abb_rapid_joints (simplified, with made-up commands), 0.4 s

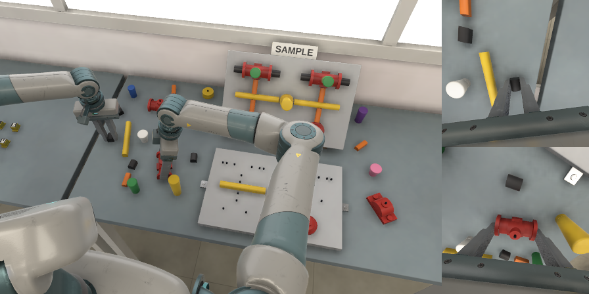R joints 78 13 -91 95 -96 74 -26, 547 92 24, -7 25 -97, -95 -30 0, 90. L joints 94 45 -114 96 90 -69 -115, 626 306 15, 0 0 -100, -25 97 0, 22. Torso joints 721. Base. Camera 14 -218 964, 55 12 -83, 18 -98 -2
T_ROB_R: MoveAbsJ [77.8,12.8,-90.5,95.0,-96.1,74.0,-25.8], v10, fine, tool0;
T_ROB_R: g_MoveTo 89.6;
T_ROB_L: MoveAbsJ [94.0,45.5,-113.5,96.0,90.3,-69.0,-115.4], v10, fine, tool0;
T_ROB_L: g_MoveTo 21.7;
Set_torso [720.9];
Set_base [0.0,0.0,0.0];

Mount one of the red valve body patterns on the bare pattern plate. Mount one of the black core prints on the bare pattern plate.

T_ROB_R: MoveAbsJ [81.1,16.2,-88.0,98.3,-91.7,76.9,-29.9], v150, fine, tool0;
T_ROB_R: g_MoveTo 79.5;
T_ROB_L: MoveAbsJ [98.2,44.5,-113.0,98.6,92.7,-72.2,-109.0], v100, fine, tool0;
T_ROB_L: g_MoveTo 0.4;
Set_torso [722.5];
Set_base [-0.1,0.1,0.0];
